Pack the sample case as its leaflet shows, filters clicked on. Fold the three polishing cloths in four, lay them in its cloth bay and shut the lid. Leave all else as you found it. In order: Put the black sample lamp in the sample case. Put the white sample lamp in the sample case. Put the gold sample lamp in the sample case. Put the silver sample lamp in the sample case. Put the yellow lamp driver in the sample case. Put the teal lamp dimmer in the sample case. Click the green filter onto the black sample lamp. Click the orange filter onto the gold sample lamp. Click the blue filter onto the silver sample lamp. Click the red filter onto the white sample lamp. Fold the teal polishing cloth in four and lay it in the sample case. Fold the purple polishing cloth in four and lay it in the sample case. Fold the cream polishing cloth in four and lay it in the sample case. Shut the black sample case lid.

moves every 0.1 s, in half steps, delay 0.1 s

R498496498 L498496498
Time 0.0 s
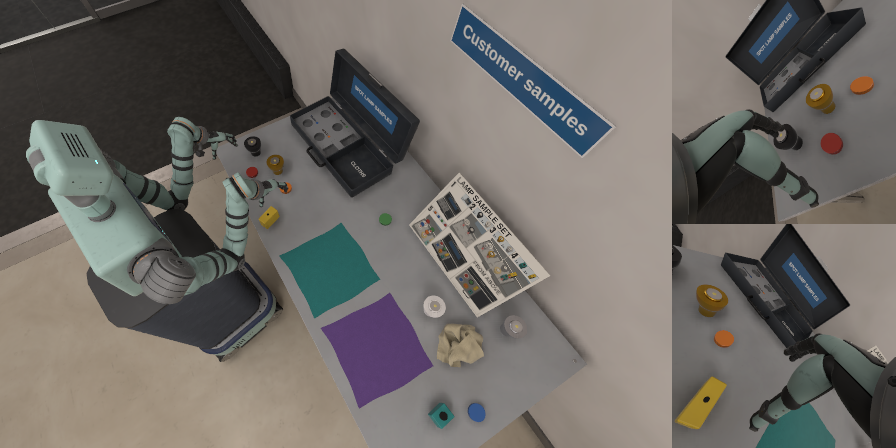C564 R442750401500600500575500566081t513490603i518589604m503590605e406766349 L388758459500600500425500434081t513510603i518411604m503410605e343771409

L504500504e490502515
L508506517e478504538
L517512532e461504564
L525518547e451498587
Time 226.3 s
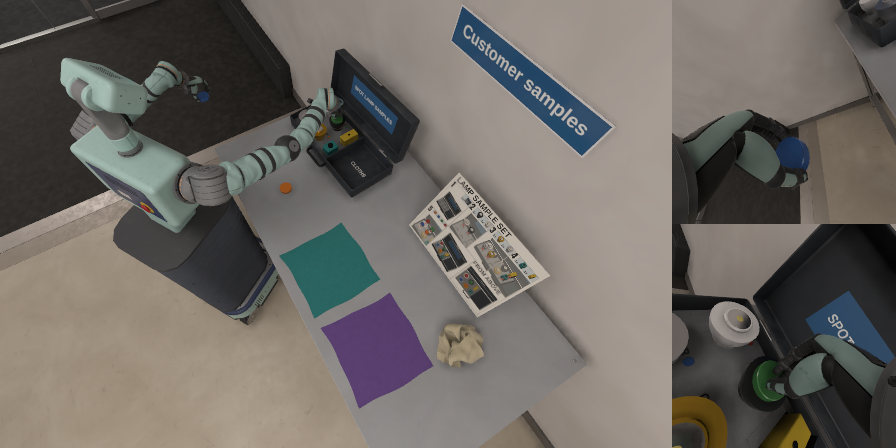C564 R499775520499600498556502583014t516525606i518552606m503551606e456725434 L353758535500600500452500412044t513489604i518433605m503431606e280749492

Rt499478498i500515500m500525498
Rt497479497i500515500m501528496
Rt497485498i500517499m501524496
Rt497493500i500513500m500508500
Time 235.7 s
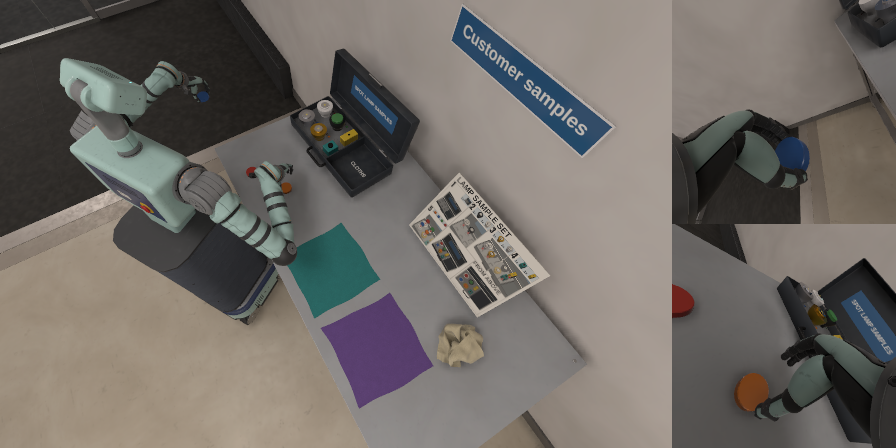C564 R443786442500600501539499592067t512499605i518578605m503579606e452756349 L353758534500600500452500412044t512489604i518433605m504431605e280749492

R491508491e493504493
Re498502500
hold
Lt502483498
hold
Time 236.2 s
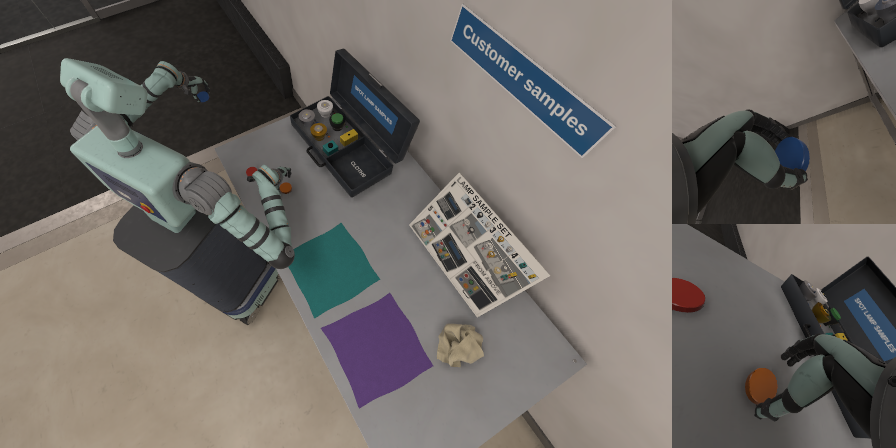C564 R442787441500600500539499592067t512499605i518578605m503579606e451756348 L353758534500600500452500412044t513489604i518433605m504431605e280749492

hold
R500500500
hold
R500498500
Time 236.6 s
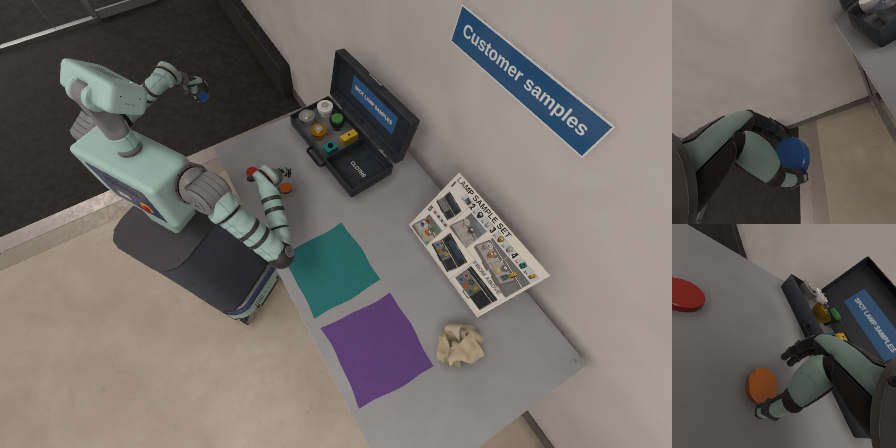C564 R442788441500600500539500592067t512499605i518578605m503579606e451756348 L353758534500600500452500412045t513489604i518433605m504432605e280749492

hold
hold
R500504498
R500512498
R500520498500498502500
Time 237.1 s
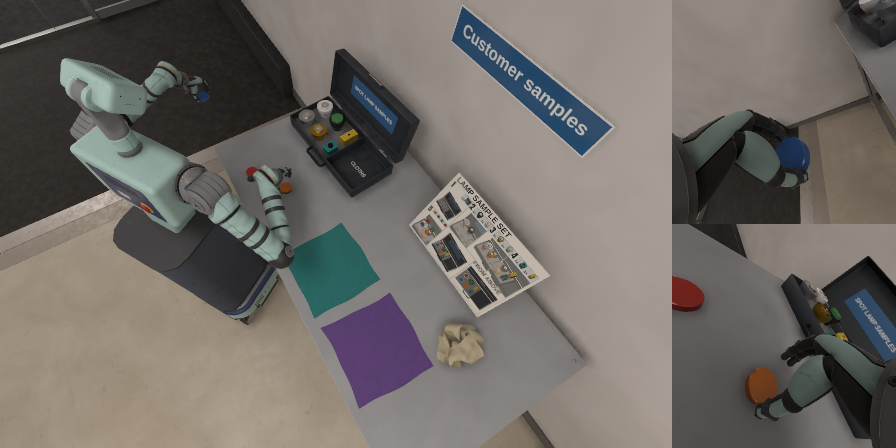C564 R442789441500600500539500592067t512499605i518578605m503579606e451757348 L353758534500600500452500412045t513489604i518433605m504432605e280749492

R500528498
R500530498
R498526498
R498518500
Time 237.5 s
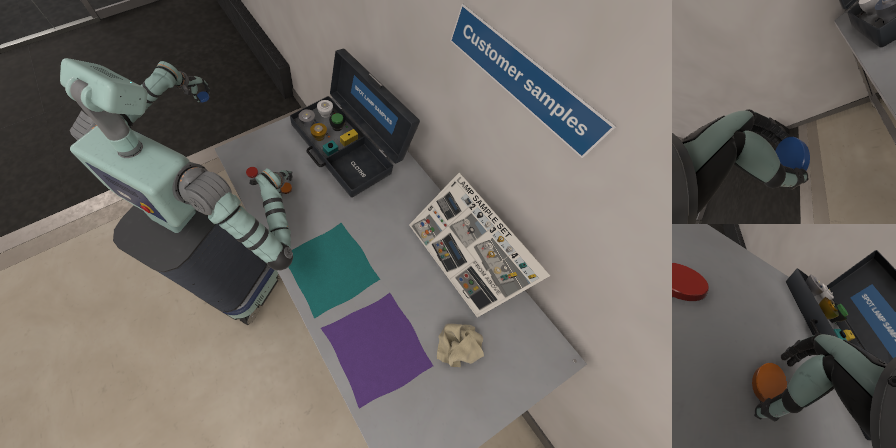C564 R443795441499600500538500592067t512499605i518578605m503579606e449757347 L353758534500600500452500412045t513489604i518433605m504432605e280749492

R498510500
hold
R500498498
R500498498
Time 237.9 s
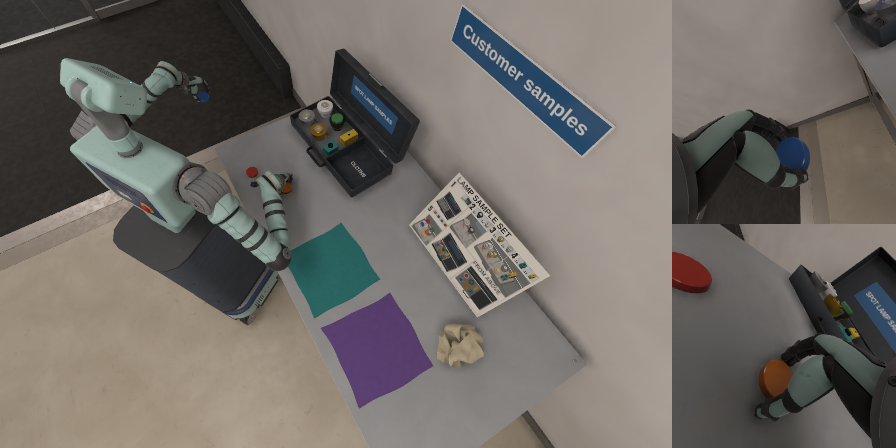C564 R443797441499600500538500592067t512499605i518578605m503579606e449758346 L353758534500600500452500412045t513489604i518433605m504432605e280749492

hold
Rt500502500i500497500m500498500
Rt500504500i500495500m500495500
Ri500495500
Rt500504500i500495500m500495500
Rt500504500i500495500m500495500
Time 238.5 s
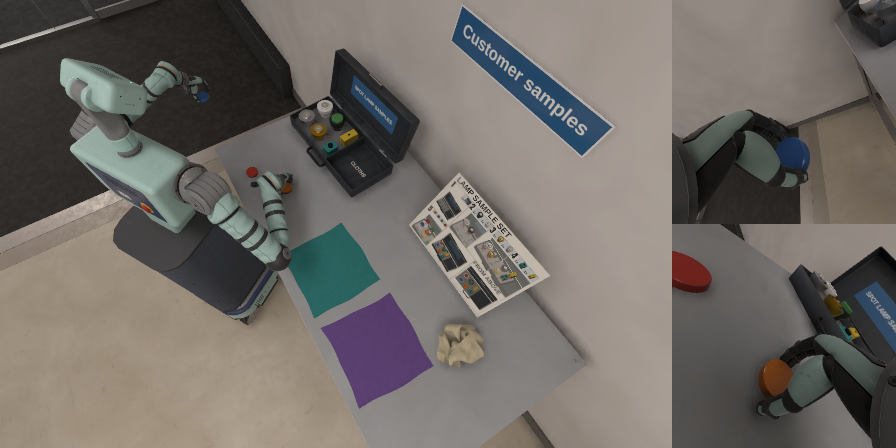C564 R443797441499600500538500592058t513503605i518573605m503574606e449758346 L353758534500600500452500412045t513489604i518433605m504432605e280749492

Rt500504500i500495500m500495500
Rt500504500i500495500m500495500
Rt500504500i500495500m500495500
Rt500504500i500495500m500495500
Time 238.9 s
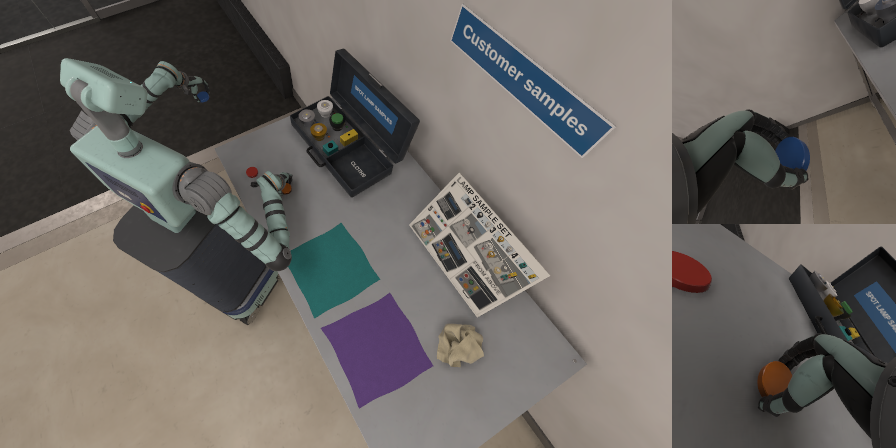C564 R443797441499600500538500592048t513507605i518567605m503568606e449758346 L353758534500600500452500412045t513489604i518433605m504432605e280749492

Rt500499500i500499500m500499500
Rt500506500i500497500m500498500
Rt501514499i500493499m500497499
Rt501519498i500490498m500495498
Rt501517498
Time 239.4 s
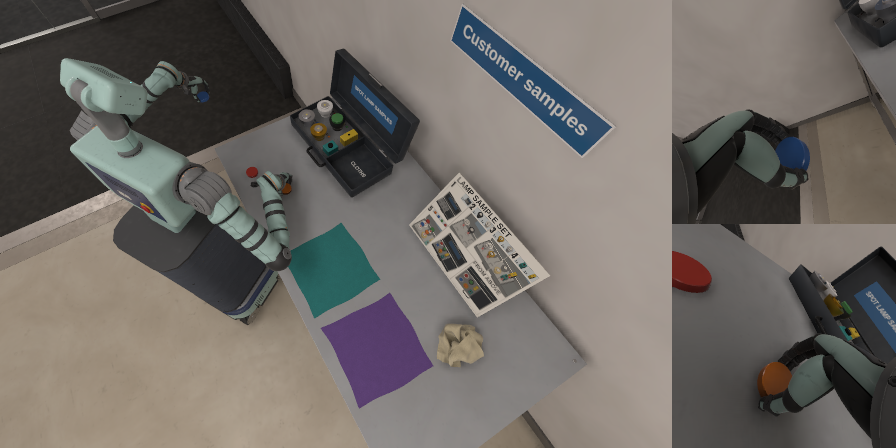C564 R443797441499600500538500592046t513508605i518566605m503567606e449758346 L353758534500600500452500412045t513489604i518433605m504432605e280749492

Rt501518497i499488498m501492498
Rt501517498
hold
hold
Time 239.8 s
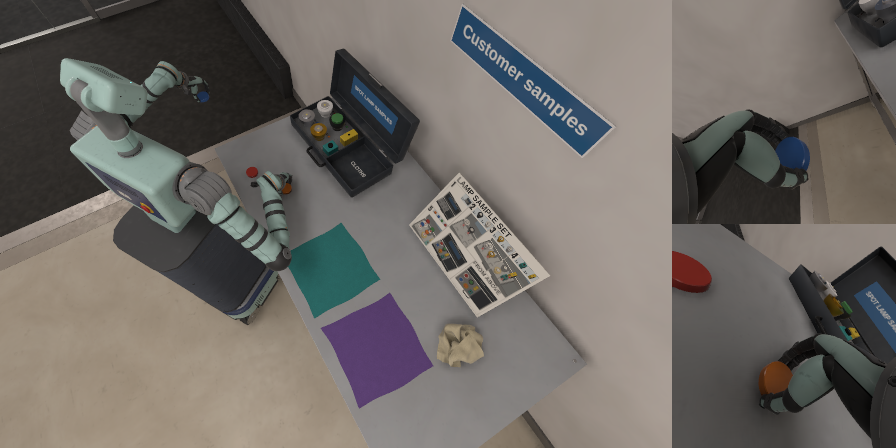C564 R443797441499600500538500592044t513509604i518565605m503566605e449758346 L353758534500600500452500412045t513489604i518433605m504432605e280749492

R498482500
R500466500
R506448505498502498500
R513434513
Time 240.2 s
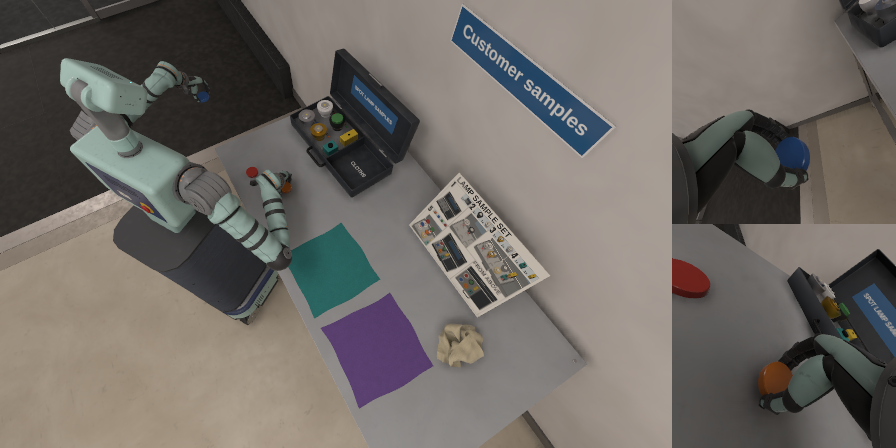C564 R443793441500600500539500592044t513509605i518565605m504566605e451757348 L353758534500600500452500412045t513489604i518433605m504432605e280749492

R521434528500502500500
R530440543500504500500
R535448554500504500500
R536456560
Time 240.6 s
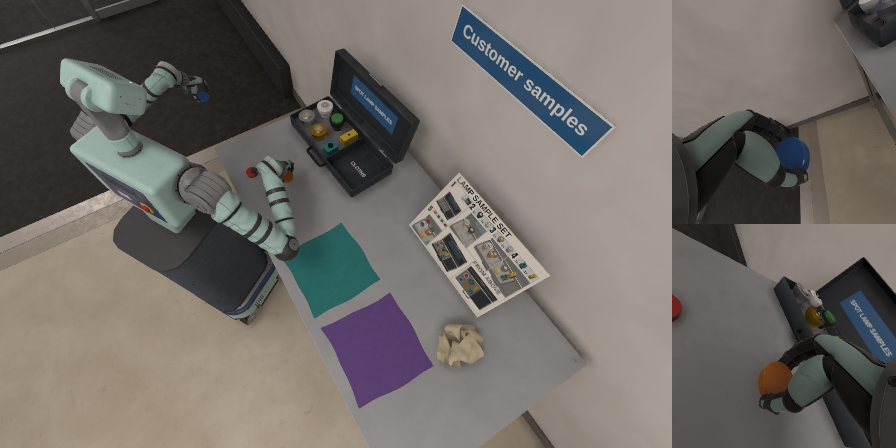C564 R448779449500600499541501591044t513509605i518565605m504566605e458756361 L353758534500600500452500412045t513489604i518433605m504432605e280749492

R538462562500504500500
R539466565 Lt501482497m500506499
R539472566502502498500
R537476566502504498500
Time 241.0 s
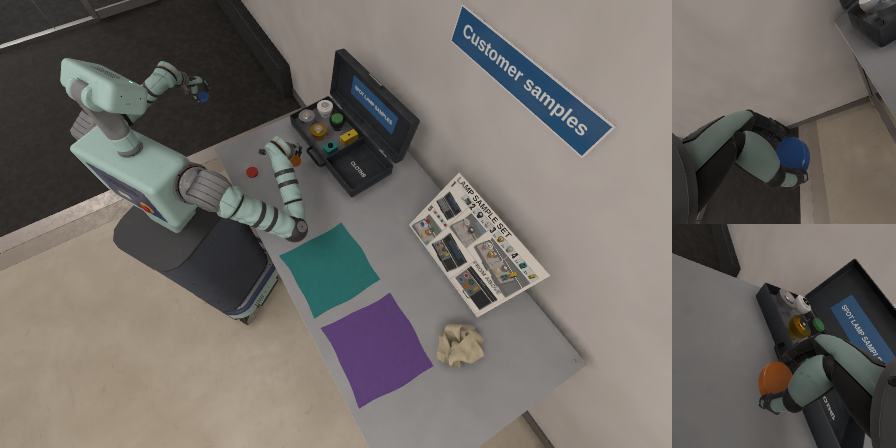C564 R457772464500600499543501590044t513509605i518565605m504566605e464753376 L353758534500600500452500412044t513489604i518433605m504432605e280749492

R535480570
R533484572500504500500
R532486574
R530488576502504498500
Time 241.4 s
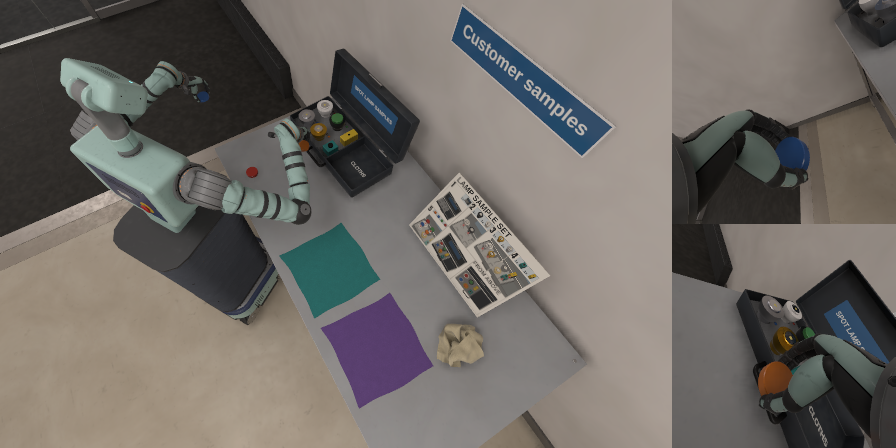C564 R465768480499600499545502589044t513509605i518565605m504566605e465749392 L353758534500600500452500412044t513489604i518433605m503432605e280749492

R530490574
R533494572502504498500
R535500572
R535506568502502500500
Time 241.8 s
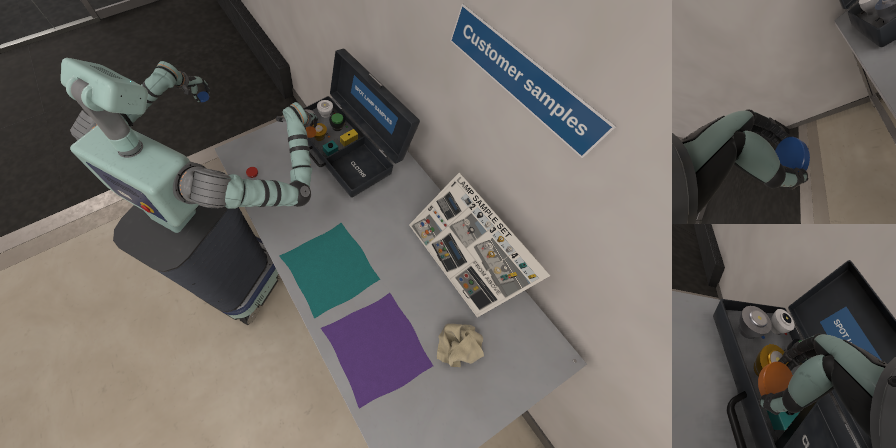C564 R472767496499600499547501588044t513509605i518565605m504566605e464745407 L353758534500600500452500412044t513489604i518433605m503432605e280749492

R529522551
R519536532
R509532513t500518497m500493499
R502524500
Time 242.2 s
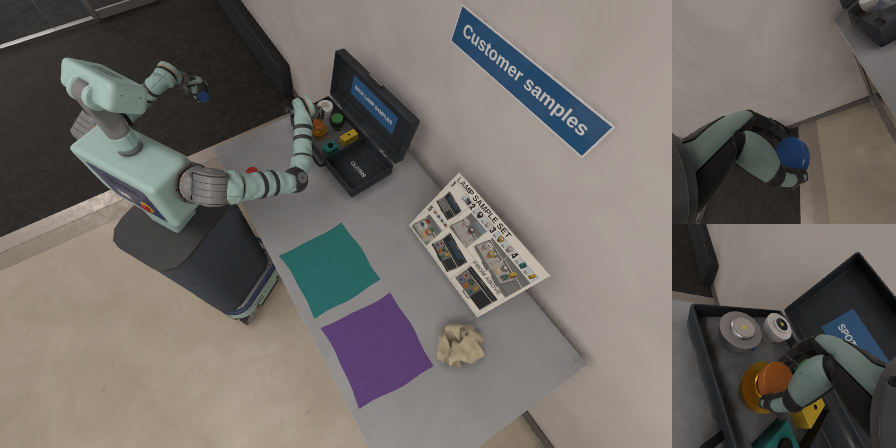C564 R477773507499600499548501588044t513509605i518565605m504566605e461743414 L353758534500600500452500412044t513489604i518433605m503432605e280749492

R498512496
hold
hold
R500498498
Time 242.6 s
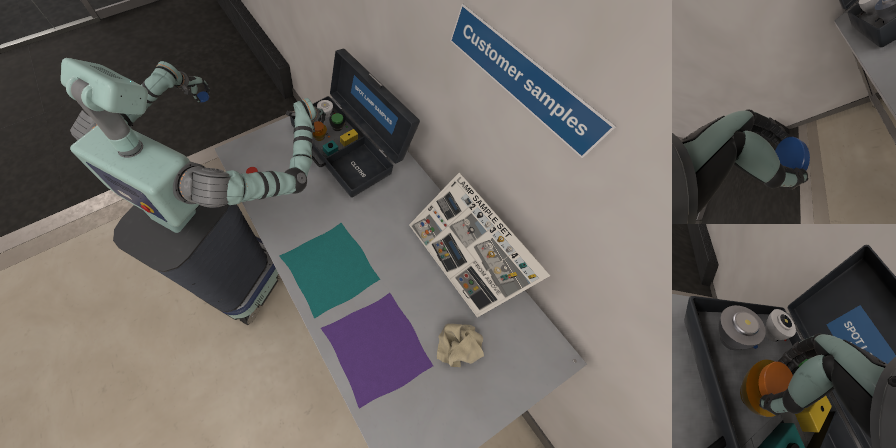C564 R477775507499600500548501588044t512509604i518565605m503566605e461744413 L353758534500600500452500412044t513489604i518433605m503432605e280749492

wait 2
R500498498
R500500498
R500502498
R500502498
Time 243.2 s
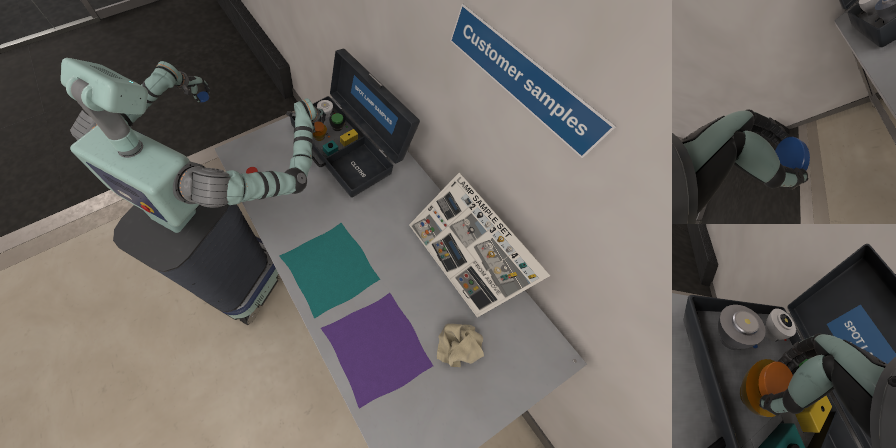C564 R478776507499600500548501588044t512509604i518565605m503566605e461744413 L353758534500600500452500412044t513489604i518433605m503432605e280749492

R498502498
R498502498
R500502498
R500504498
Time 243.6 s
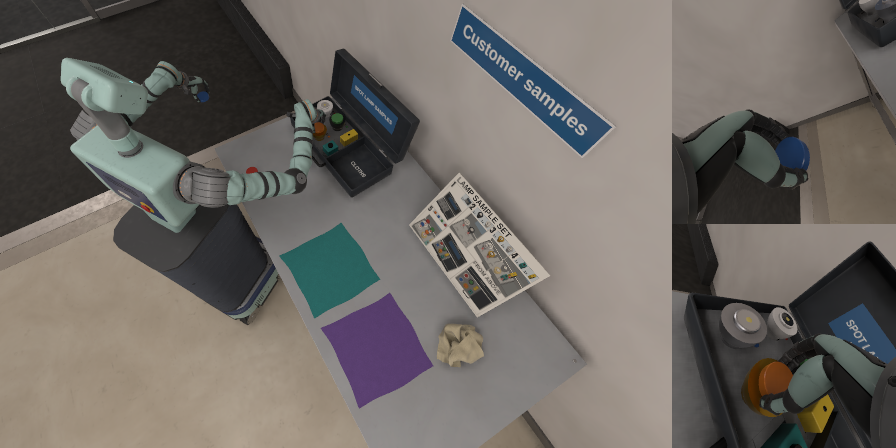C564 R478777507499600500548501588044t512509604i518565605m503566605e461745413 L353758534500600500452500412044t513489604i518433605m503432605e280749492

R498504498
R498502498
hold
R500502498
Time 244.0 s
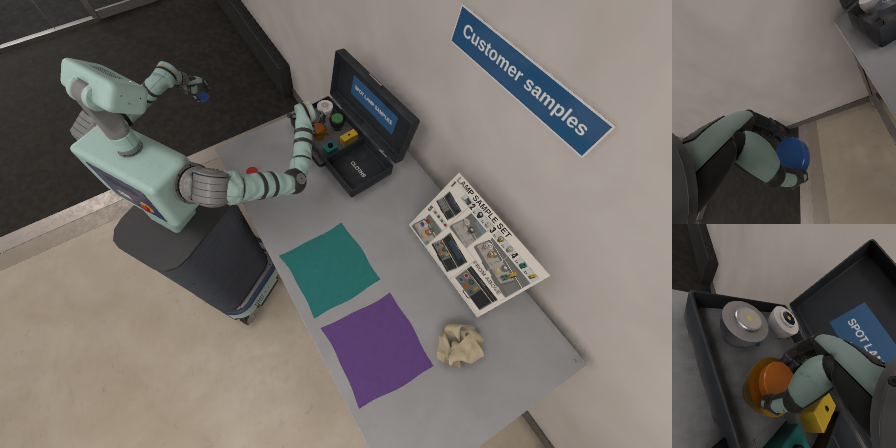C564 R478778507500600500548500588044t512509604i518565605m503566605e460745413 L353758534500600500452500412044t513489604i518433605m503432605e280749492

hold
R500498498
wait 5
Rt501517498i500490499
Rt500508500i500495500m500497500
Rt500499500i499500500m500500501
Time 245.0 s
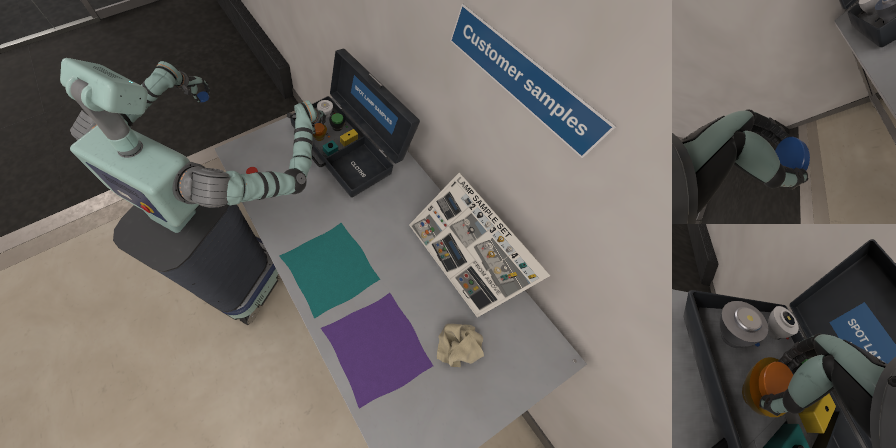C564 R478778507499600500548500588045t512508604i518565605m503566605e460745413 L353758534500600500452500412044t513489604i518433605m503432605e280749492

R498498496i500501500m500501500
Rt500499500i500502500m500502500
Rt500499500i500502500m500502500
R500498498t500497500i500503500m500503500
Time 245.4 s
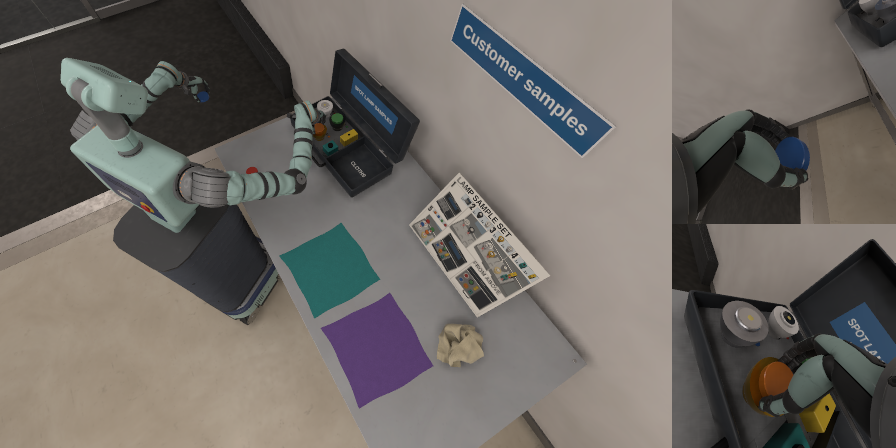C564 R478778507499600500548500588049t512506604i518567605m503568605e460745413 L353758534500600500452500412044t513489604i518433605m503432605e280749492

Rt500494500i500508500m500509500
Rt500496500m500510499
Rt500498500m501509499
Ri500502500
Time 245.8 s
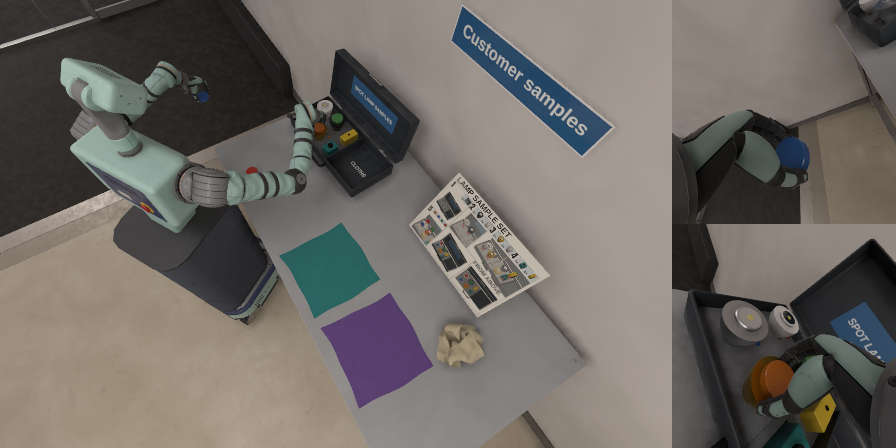C564 R478778507499600500548501588062t512502604i518575605m503578605e460745413 L353758534500600500452500412044t513489604i518433605m503432605e280749492

Rm501500500
Rt501501500m500497501
hold
hold
R498496498
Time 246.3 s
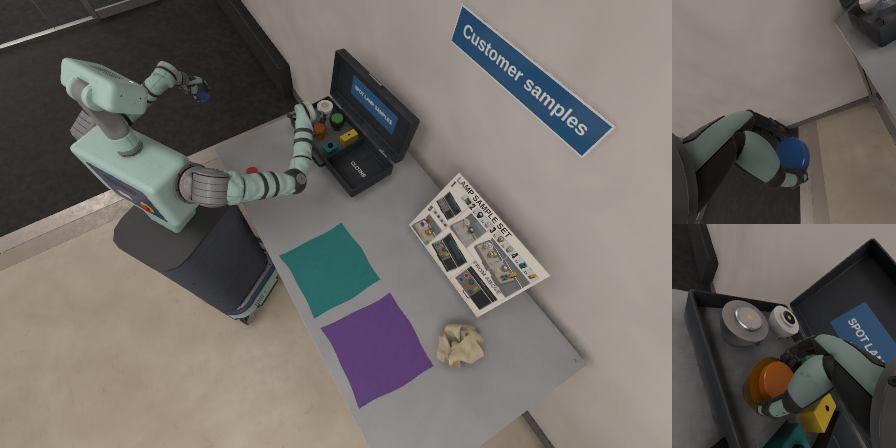C564 R478778507499600500548501588061t513503604i518575605m504576605e460745413 L353758534500600500452500412044t513489604i518433605m503432605e280749492

R498488498
R500480498
R500476498
R498472498500500498500
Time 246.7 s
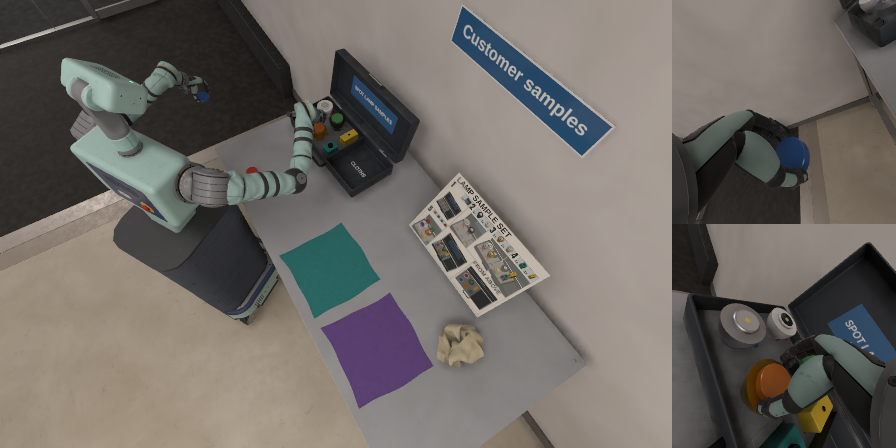C564 R478775507499600500548501588060t513503604i518575605m504576606e461744413 L353758534500600500452500412044t513489604i518433605m503432605e280749492

R497474494
R497480490
R499488492
hold
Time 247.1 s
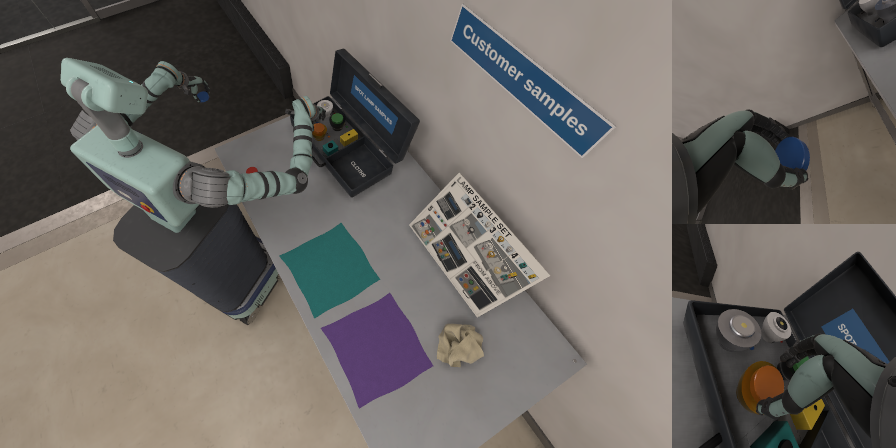C564 R478771506500600500548500588060t513503604i518575605m504576606e462743413 L353758534500600500452500412044t513489604i518433605m503432605e280749492

hold
Rt500504500i500498500m500497500
Rt500506500i500496500m500495500
Rt500506500i500496500
Rt500505500i500496500m500495500
Rt500505500i500495500m500495500
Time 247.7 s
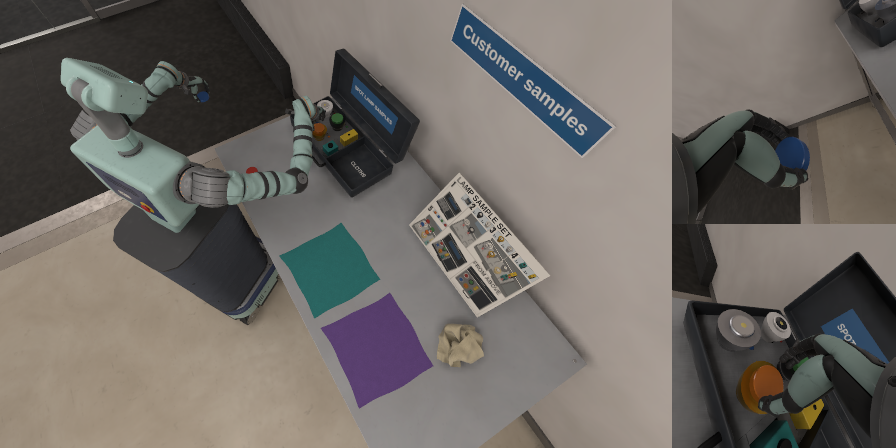C564 R478771506500600500548500588051t513508604i518572605m504572606e462743413 L353758534500600500452500412044t513489604i518433605m503432605e280749492

Rt500505500m500495500
Ri500495500m500495500
Rt500504500i500495500m500494500
Rt500504500i500495500m500494500
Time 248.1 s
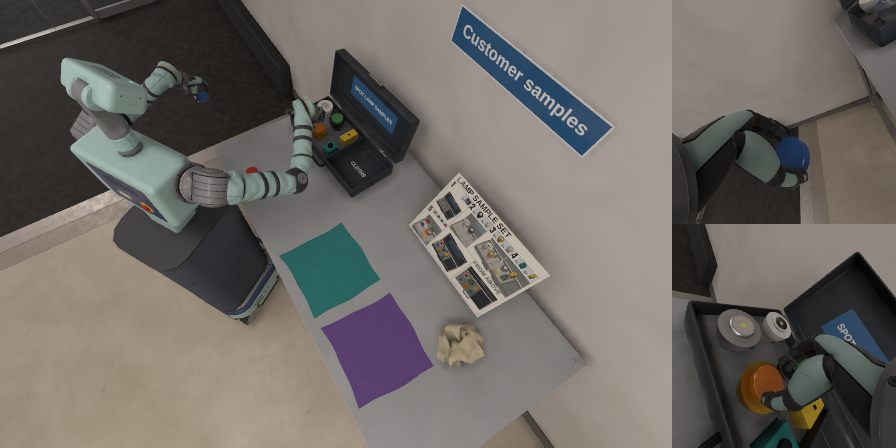C564 R478772506500600500548500588040t513513604i518566605m504566606e462743413 L353758534500600500452500412044t513489604i518433605m503432605e280749492

Ri500495500m500494500
Rt500503500i500494500m500494500
Rt500504500i500494500m500494500
Ri500494500m500494500
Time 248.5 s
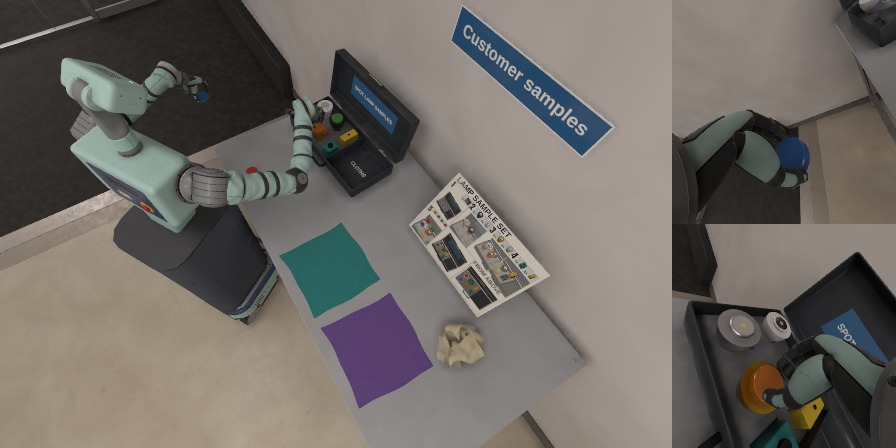C564 R478772506500600500548500588030t513517604i518560606m504558606e462743413 L353758534500600500452500412044t513489604i518433605m503432605e280749492

Rt499504500i500494500m500494500
Rt499504500i500494500m500494500
Rt500504500i500494500m500494500
Rt500504500i500494500m500495500
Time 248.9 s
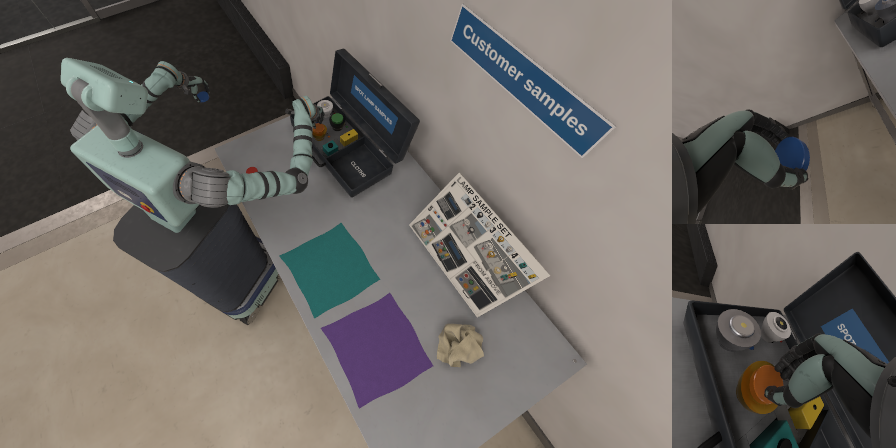C564 R478772506500600500548500588018t512521604i518553606m504551606e462743413 L353758534500600500452500412044t513489604i518433605m503432605e280749492

Rt500504500i500495499
Rt500505500
Rt500505500i500498500
Rt500505500
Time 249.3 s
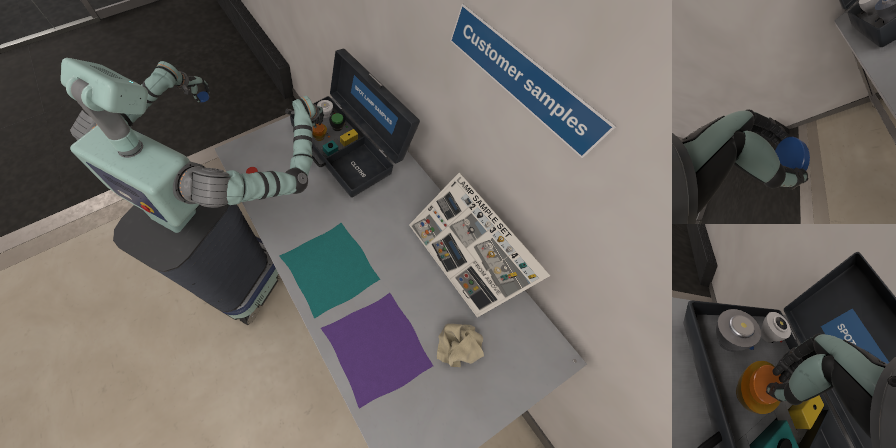C564 R478772506500600500548500588009t513526604i518547605m504547606e462743413 L353758534500600500452500412044t513489604i518433605m503432605e280749492

Rt500505500
Rt500503499i500498499m500498499
Rt501508497i500495498m500497498
Rt500501500i500501500m499500500
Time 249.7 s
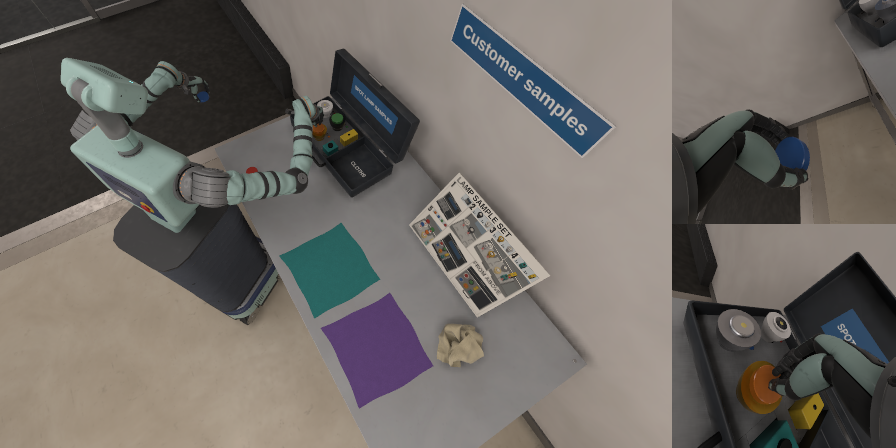C564 R478772506500600500548500588000t513534603i518544604m504545604e462743413 L353758534500600500452500412044t513489604i518433605m503432605e280749492

Ri500502501m500501500
hold
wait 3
R498500498
R498502498
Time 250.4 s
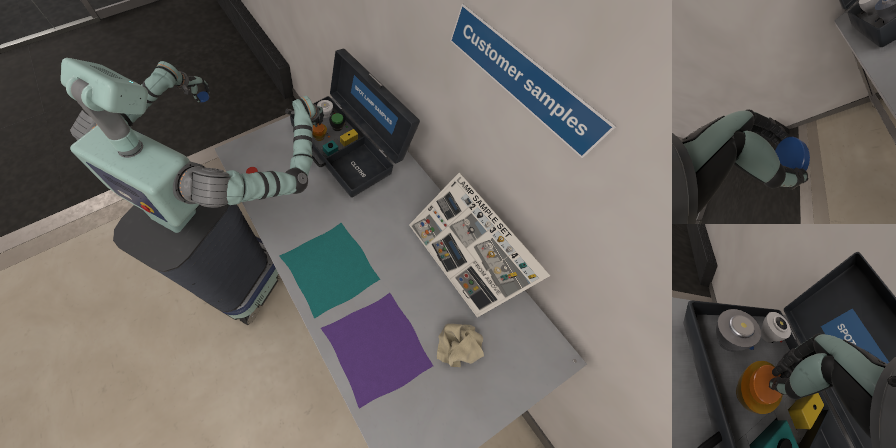C564 R477772506500600500548500588002t513532604i518547606m504547605e462743413 L353758534500600500452500412044t513489604i518433605m503432605e280749492

R500506498
R500508498
R498508498
R498506498
